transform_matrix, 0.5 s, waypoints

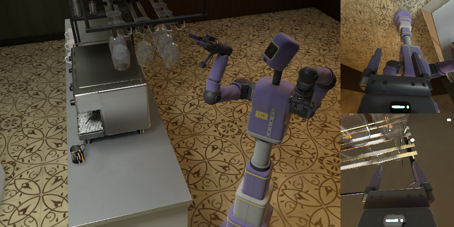R 261 -328 1035, 68 -56 47, 63 77 0, 68. L 298 161 841, -3 0 -100, 0 -100 0, 68. Camera 1455 275 1666, -67 -41 -61, -51 86 -2
right matrix: 0.362 0.633 0.684 0.261 -0.295 0.774 -0.560 -0.328 -0.884 0.001 0.467 1.035; gripper: 0.068
left matrix: 0.999 0.001 -0.033 0.298 0.001 -1.000 0.000 0.161 -0.033 0.000 -0.999 0.841; gripper: 0.068

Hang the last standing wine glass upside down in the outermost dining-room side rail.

done
